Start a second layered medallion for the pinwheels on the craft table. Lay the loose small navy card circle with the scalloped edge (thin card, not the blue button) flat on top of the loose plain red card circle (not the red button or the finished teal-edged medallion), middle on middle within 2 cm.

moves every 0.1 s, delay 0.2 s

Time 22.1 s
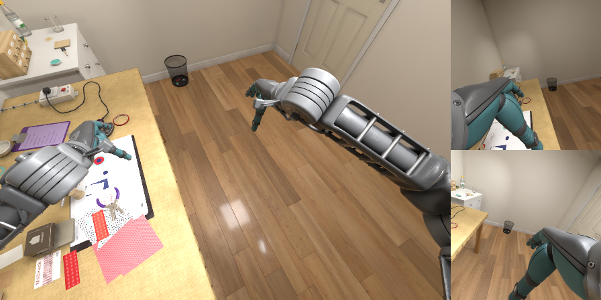C557 R520595347475595517493481598096t515488623i521606624m504606625r487607622e606580265 L424601324515588545562527426065t515508624i515399625m506457574r490460566e367604234

L480508504510489504500t500498500i500503500m500500501r501500500
L477512504510489503500t500489501i500510501m500500499r500500499
L475516504509489502500t500503498i500496498m500500501r500500501
L475518504507489501500t500502498i500498498e496500487
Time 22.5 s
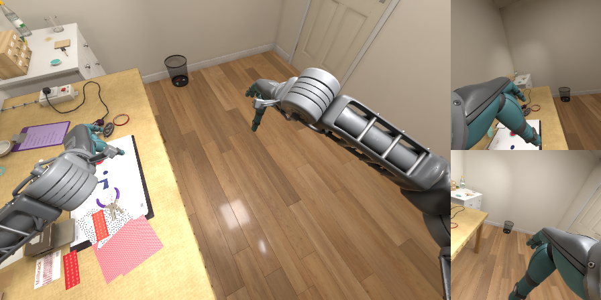C557 R520595347475595517493481598096t515488623i521606624m504606625r487607622e606580265 L417603326503582557569539440051t515499626i515410627m506457573r490459565e365604230

L475520504504490499500t500503498i500497498r500500501
L475522505502490497500t500497500i500503496
L476524505500489496500t500495498
L478525505498489495500t500494495i500506492
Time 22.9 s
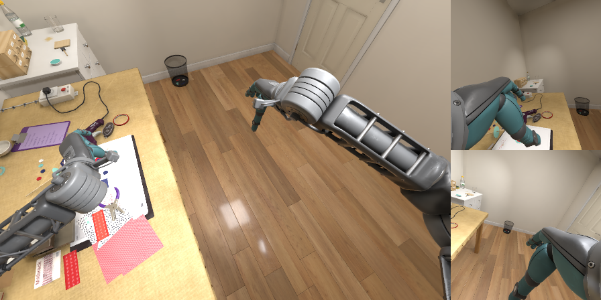C557 R520595347475595517493481598096t515488623i521606624m504606625r487607622e606580265 L406610328493576564577546455052t515500624i515408625m506457574r490460566e364604224

L479525504498490495500t500495493
L480526504498490495500t499496493i499504492e506510500
L481527504498490495500t499495491i499503494e507511502
L482527504498490495500t500491498i500507499m500500499r500500499e508512502
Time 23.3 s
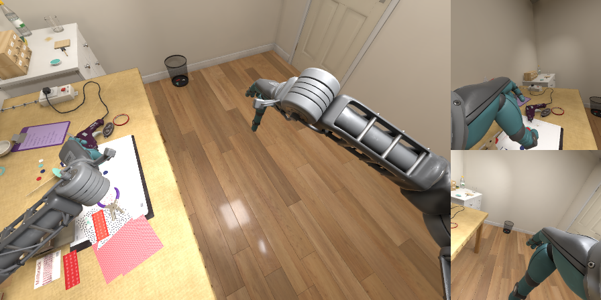C557 R520595347475595517493481598096t515488623i521606624m504606625r487607622e606580265 L396621330488578562586539467041t516493620i516416617m506457574r490460566e367609222

L482528504498489495500t500498497i501502496m500500501r500500501e509513502
L483528504498489495500t501496494i501503495m500500501
L484529504498490495500t501499493r500500501
L485529504498490495500t501495495i501503498
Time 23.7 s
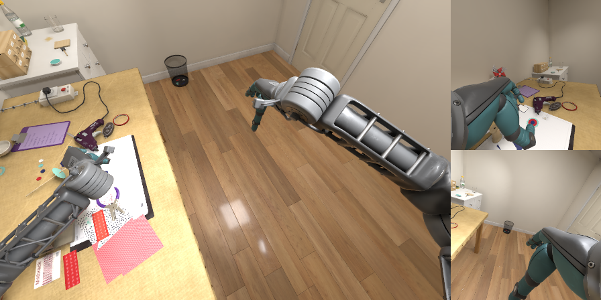C557 R520595347475595517493481598096t515488623i521606624m504606625r487607622e606580265 L388632332485580558593532480031t515486614i515422613m506457574r490460566e370614223

L485529504498490495500i501505500
L486529504498490495500t501495499i501505500
L488529504498490495500t500496500i500505500e512511509
L489528504497490495500t501492500i500505500e512510511
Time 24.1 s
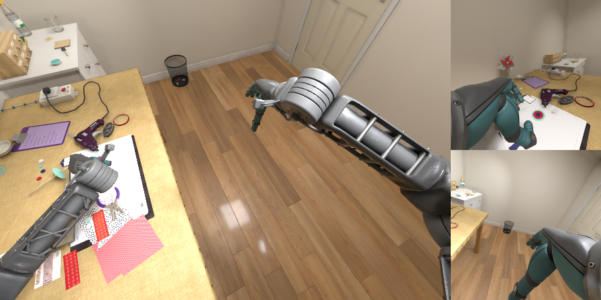C557 R520595347475595517493481598096t515488623i521606624m504606625r487607622e606580265 L381645334483583553597524494026t516482607i517425608m506457575r490460567e375621224

L490525505495490494500t500498500i500505500e513510513
L491524505493489493500i500504500e515509516
L492522505492489492500t500499500
L494520505490490492500t500497500i500501500
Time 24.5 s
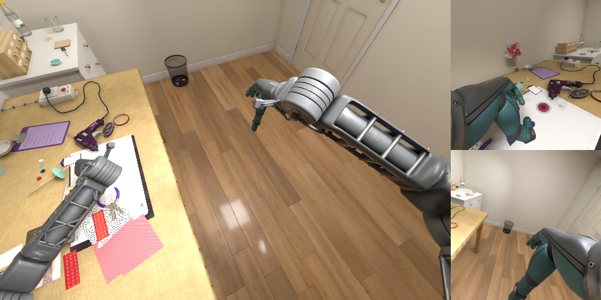C557 R520595347475595517493481598096t515488623i521606624m504606625r487607622e606580265 L376657335483587546599516507016t517475607i517431608m506457575r490460567e380625228

L494518505488490491500i500502499
L495517505487489491500t501496498i501506497m500500497r500500497
L496515505487489492500t501498500i500501500m500500499r500500499
L497513505487490492500t500499500i500501500
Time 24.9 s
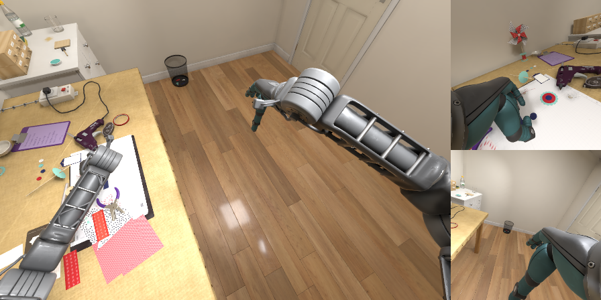C557 R520595347476595517493481598096t515488623i521606624m504606625r487607622e606580265 L373667337488595530598505521013t517474607i517434608m506457575r490460567e387628238

L497511504488490493500i499497502m500500502r500500501
L497509504489492494500r500500501
L498508503491494495500i500499500
L499505502493496497500
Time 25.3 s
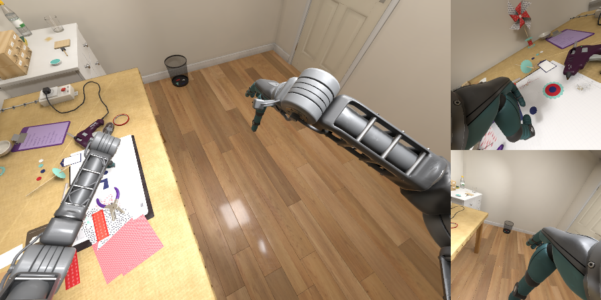C557 R520595347476595517493481598096t515488623i521606624m504606625r487607622e606580265 L371673338497599511593499536010t517472606i518435607m506457574r490460565e395626251

hold
L500501500
hold
hold
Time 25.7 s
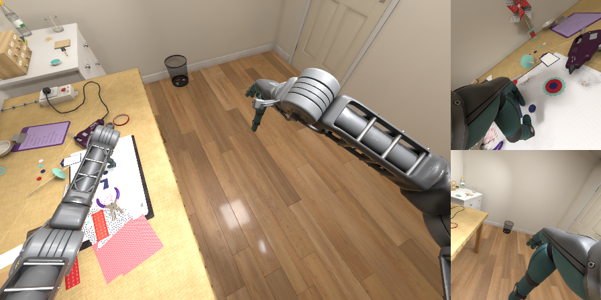C557 R520595347475595517493481598096t515488623i521606624m504606625r487607622e606580265 L371675339501600500591498542011t517472606i518434608m506457574r490460566e399623258

L494506500
L488513499
L487516499
L491515500
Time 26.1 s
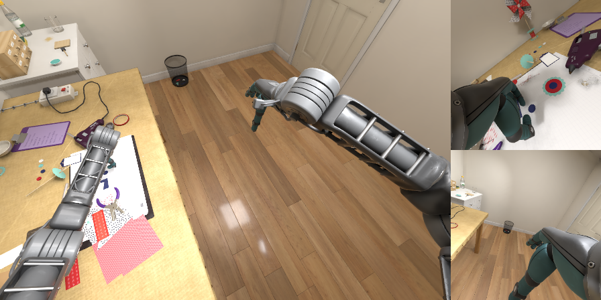C557 R520595347475595517493481598096t515488623i521606624m504606625r487607622e606580265 L370676339501600501591499542011t517472606i518434607m506457574r490460566e399623258

L496511500
L499506500
L499504500
L500504500
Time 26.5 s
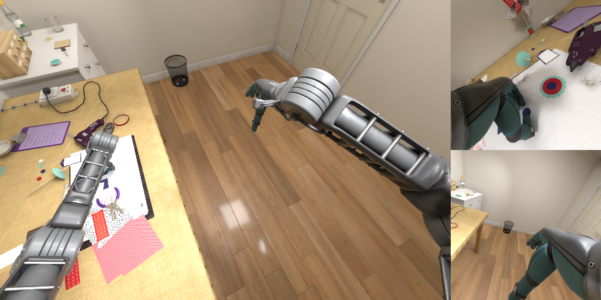C557 R520595347475595517493481598096t515488623i521606624m504606625r487607622e606580265 L366682338501600501591498542011t517472606i518434607m506457575r490460566e399623258

Li500499501
Lt501501501
Li499498502
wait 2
L502502499i499498503
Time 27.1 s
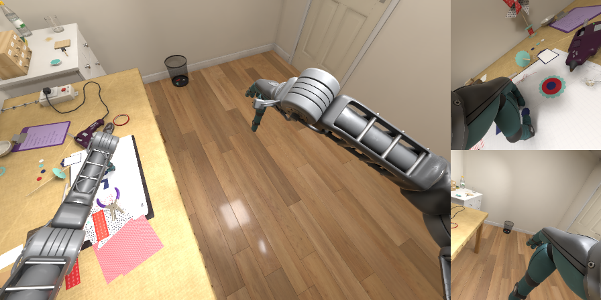C557 R520595347475595517493481598096t515488623i521606624m504606625r487607622e606580265 L366683338501600501591499542011t517472606i518435607m506457574r490460566e399623258

L503501500
L506501501
L510502503i499498502
L515503505500501499500
L518503506
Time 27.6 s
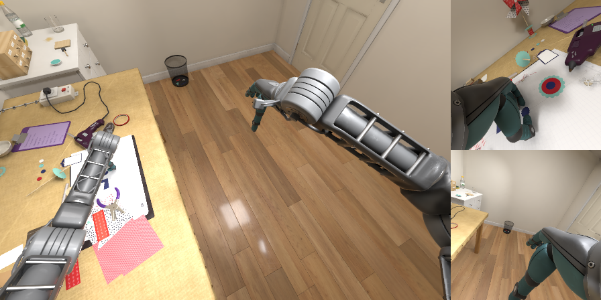C557 R520595347475595517493481598096t515488623i521606624m504606625r487607622e606580265 L367682339501600501591499542012t518472607i517433608m506457575r490460566e400623259

L519503506i500500501
L518503507i500501500
L517503506
L515503505
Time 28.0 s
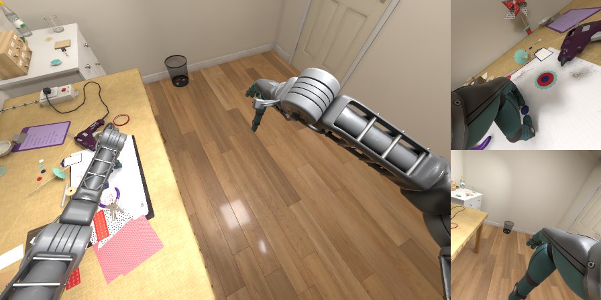C557 R520595347475595517493481598096t515488623i521606624m504606625r487607622e606580265 L374682342501600501591499541013t518473607i517432609m506457575r490460566e403623261

L512502504i500501500
L509502503
Li500501500
Li500501501
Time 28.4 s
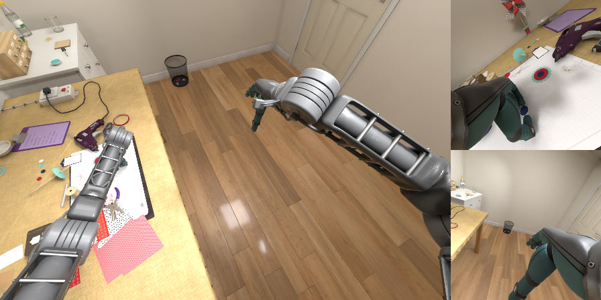C557 R520595347475595517493481598096t515488623i521606624m504606625r487607622e606580265 L379683344501600501591498541013t518473607i517433608m506457575r490460566e406623263

hold
Li500501501
hold
L500502497
L500501496
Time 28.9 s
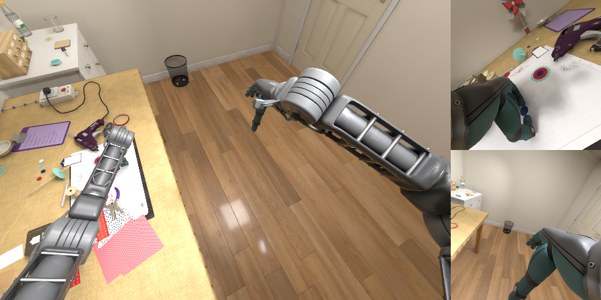C557 R520595347475595517493481598096t515488623i521606624m504606625r487607622e606580265 L379683344501600501591498541012t518473607i517434608m506457575r490460566e407622264

L503501498
L508501502
L513501505
L516501507
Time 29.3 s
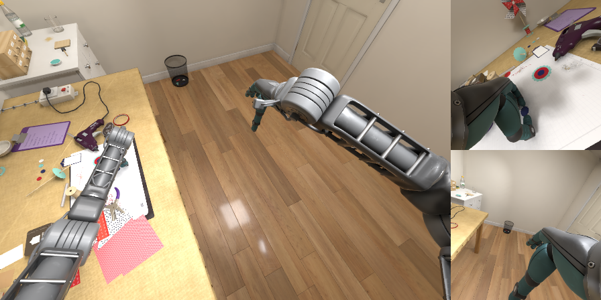C557 R520595347475595517493481598096t515488623i521606624m504606625r487607622e606580265 L380683344501600501591498541012t518473607i518435608m506457575r490460566e407623263

L516501507
L516501507
L515501506i500499500
L514501505
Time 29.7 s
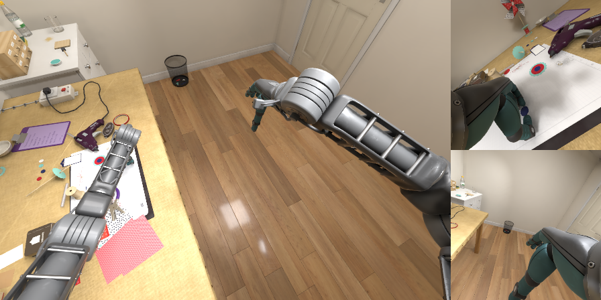C557 R520595347475595517493481598096t515488623i521606624m504606625r487607622e606580265 L386683347502600501591498541012t518473607i517435608m506457575r490460566e410622266

L511501504
L507501503
hold
hold
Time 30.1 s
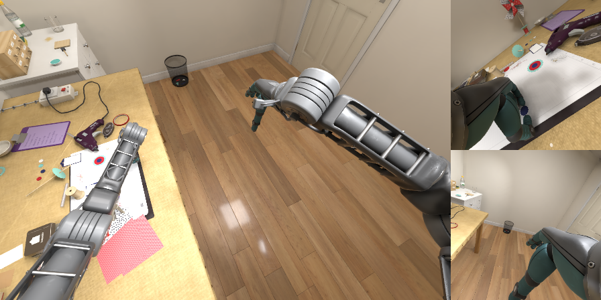C557 R520595347475595517493481598096t515488623i521606624m504606625r487607622e606580265 L391683349502600501591498541012t518473607i518434608m506457575r490460566e414621268

hold
Li499500500
L500501499
L500501497
L502501498
L506501501
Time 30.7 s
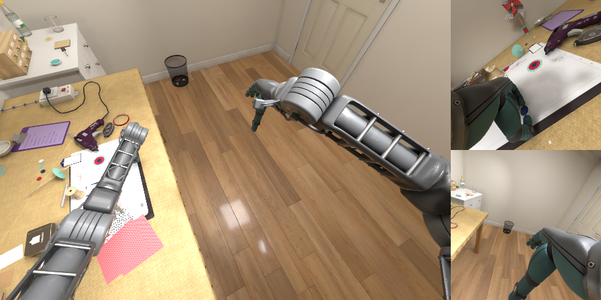C557 R520595347475595517493481598096t515488623i521606624m504606625r487607622e606580265 L391683349502600501591498541012t518473607i517434607m506457575r490460566e415621269

L510500504
L514500506
L514501506
L514500506
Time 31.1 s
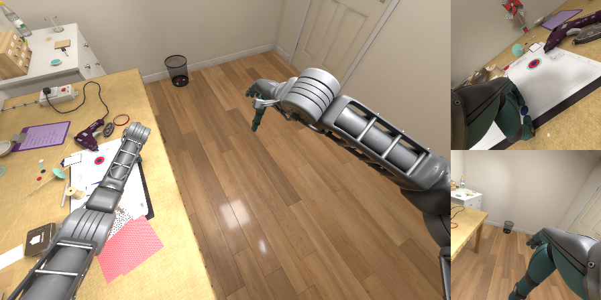C557 R520595347475595517493481598096t515488623i521606624m504606625r487607622e606580265 L394683349502600501591498541012t518473607i517434607m506457575r490460566e416621269

L512500505i500501501
L509501504
L505501503
L502501501
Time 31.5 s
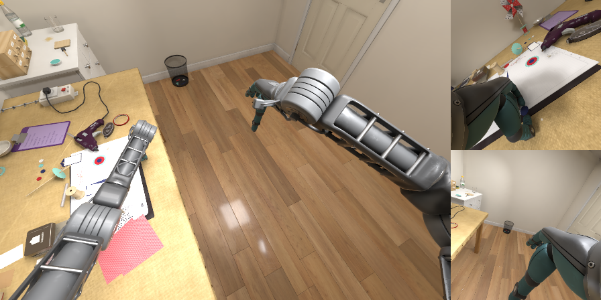C557 R520595347475595517493481598096t515488623i521606624m504606625r487607622e606580265 L400683352502600501591498541012t518473607i517434608m506457575r490460566e420619272

hold
hold
L499501499
L497501498499500501500
L499500498497500505500i499500500
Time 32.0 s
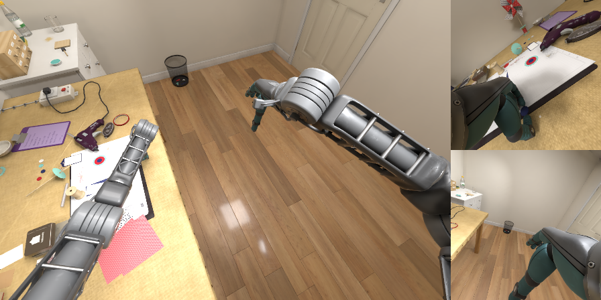C557 R520595347475595517493481598096t515488623i521606624m504606625r487607622e606580265 L400683352502600501591498541012t518473607i517434608m506457575r490460566e421619273

L502500498496500509500
L503501499497500507500i499499500
L501503500499500503500i500499500
L499502500
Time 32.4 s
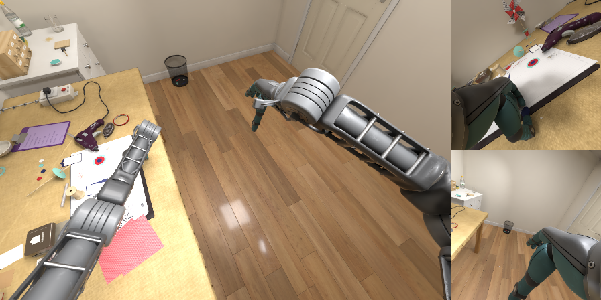C557 R520595347475595517493481598096t515488623i521606624m504606625r487607622e606580265 L400683352495600497591506541012t518473607i517435608m506457575r490460566e423617274

hold
Lt500500499
hold
Lt500495500i500504501
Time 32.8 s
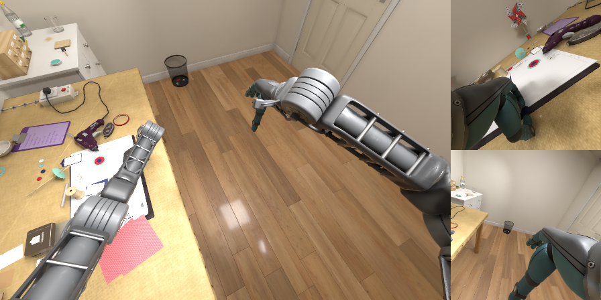C557 R520595347475595517493481598096t515488623i521606624m504606625r487607622e606580265 L400683352492600496591509541012t518472607i518434607m506457575r490460566e425616275

Lt500497500i500502500m500500499r500500499
Lm500500497r500500497
Lt500499499i500501499m500500497
Lm500500497r500500497
Li500501500m500500497r500499498
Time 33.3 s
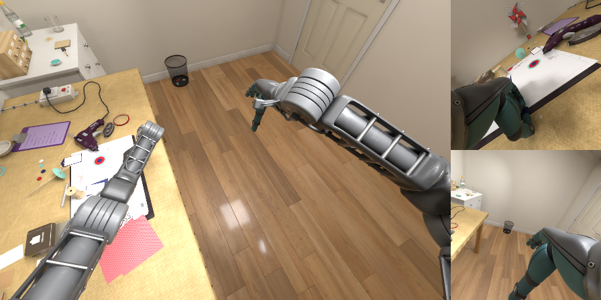C557 R520595347475595517493481598096t515488623i521606624m504606625r487607622e606580265 L400683351492600496591509541008t518469606i518436607m506457573r490460565e424616275

Lt500499500i500501500r500499498
hold
Li500501501m500500499r500500499
hold
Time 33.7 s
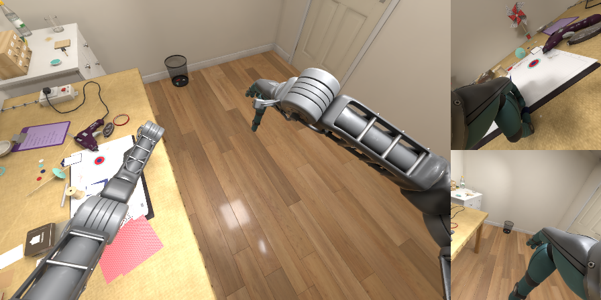C557 R520595347475595517493481598096t515488623i521606624m504606625r487607622e606580265 L400684351492600496591509541006t518468606i518437606m506457569r490459562e424616275

Lt500499500
L499501499i500502500
hold
Lt500498500
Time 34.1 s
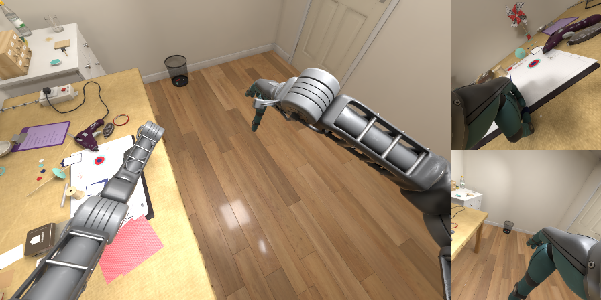C557 R520595347475595517493481598096t515488623i521606624m504606625r487607622e606580265 L400683351492600496591509541006t518468606i518437607m506457568r490459561e424616275

Lt500498499
hold
hold
hold
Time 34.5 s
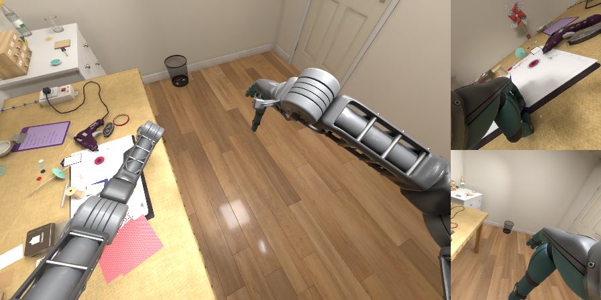C557 R520595347475595517493481598096t515488623i521606624m504606625r487607622e606580265 L400683351492600496591509541006t518468606i518438607m506457568r490459561e424617275

L500500500
hold
L500498500i500501500m500500501r500500501
L499495500t500499500
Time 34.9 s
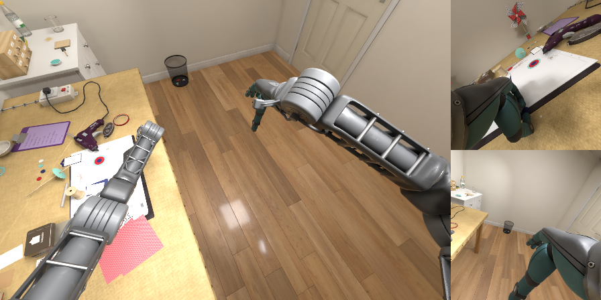C557 R520595347475595517493481598096t515488623i521606624m504606625r487607622e606580265 L400683351492600496591509541006t518468606i518438607m506457568r490459561e424617275

L499492500
L500490500m500500501r500500501
L500489499
L500489499
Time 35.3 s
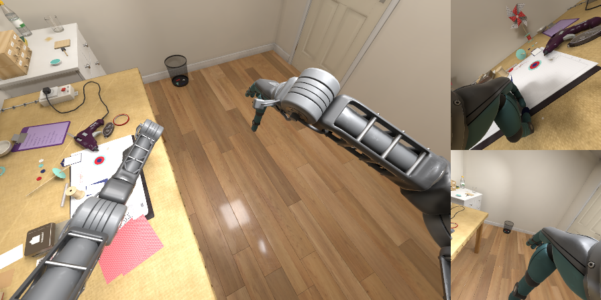C557 R520595347475595517493481598096t515488623i521606624m504606625r487607622e606580265 L400681351492600496591509541006t518468606i518438607m506457569r490459562e423617274

L500493500m500500501e494499500
hold
hold
hold
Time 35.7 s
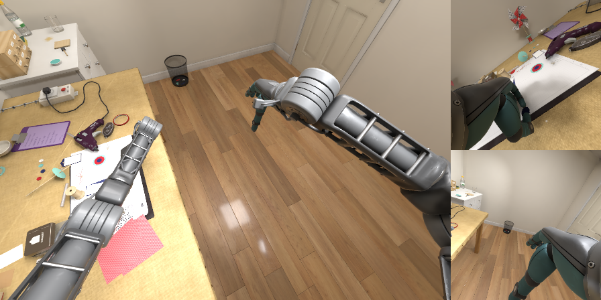C557 R520595347475595517493481598096t515488623i521606624m504606625r487607622e606580265 L400677351492600496591509541005t518468606i518438607m506457570r490459562e421617274

L500496499502503502500
L499492499504507504500r500500501
L497489497506510506500
L495487495507513507500
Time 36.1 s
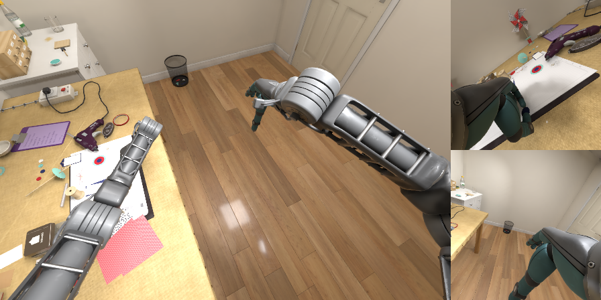C557 R520595347475595517493481598096t515488623i521606624m504606625r487607622e606580265 L400676351490600499592510539005t518468606i518438607m506457570r490459562e420618273

L493486493507515508500
L490486491506515509500
L486486490506515510500
L483486489506514510500
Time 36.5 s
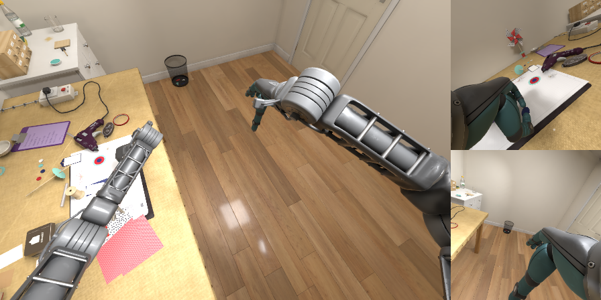C557 R520595347475595517493481598096t515488623i521606624m504606625r487607622e606580265 L397670349480597511596517521005t518468606i518438607m506457570r490459563e410625263

L481486487504514509500
L479487487503514509500
L478488487501514507500
L477490486498514505500
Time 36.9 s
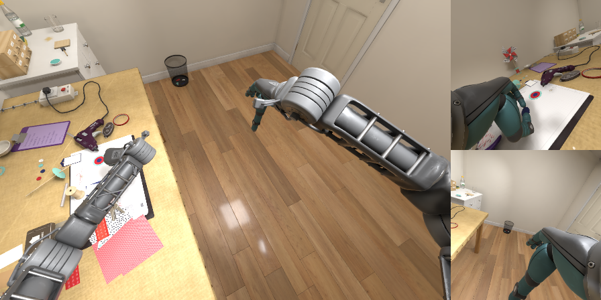C557 R520595347475595517493481598096t515488623i521606624m504606625r487607622e606580265 L389663345470592524595530502005t518468606i518438607m506457570r490459563e396627251

L476490486496514504500e465480475
L475491487496514504500e465476476
L475492487496514504500
L475493486496514503500
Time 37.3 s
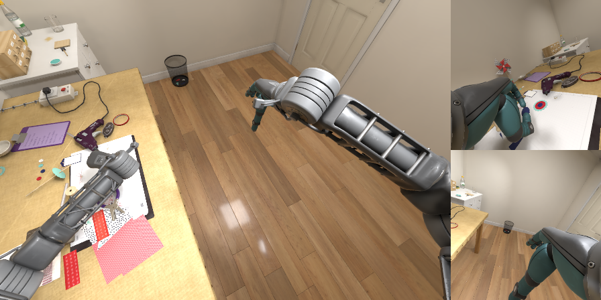C557 R520595347475595517493481598096t515488623i521606624m504606625r487607622e606580265 L379659339468591528591538481005t518468606i518438607m506457570r490459563e381621239

L475494486496514503500
L475495486496514504500
L474496486496514504500
L474496485496514503500
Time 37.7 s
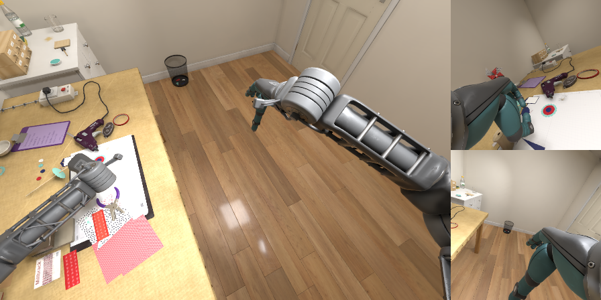C557 R520595347475595517493481598096t515488623i521606624m504606625r487607622e606580265 L369656334469591529582541461005t518468606i518438607m506457570r490459563e368609229

L474497485495514502500
L474498486495514502500
L475500488493514500500
L475501488492514499500
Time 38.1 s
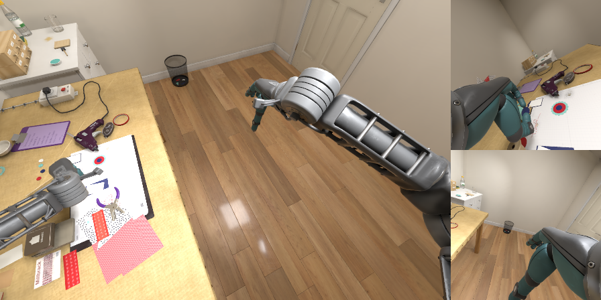C557 R520595347475595517493481598096t515488623i521606624m504606625r487607622e606580265 L358655327471591529570541442005t518468606i518438607m506457570r490459563e358586222

L475502488491514498500
L477504488490514497500
L479505489490514496500
L481507491490515495500
